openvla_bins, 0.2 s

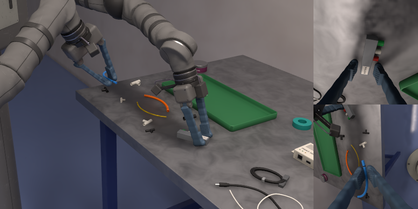R -133 -71 1194, 42 63 65, -66 70 -26, 5. L 125 88 1184, 28 93 25, 47 -36 80, 36. Camera 1446, 3 -91 -42

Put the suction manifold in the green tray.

128 128 128 128 128 128 0 128 128 128 128 128 128 0
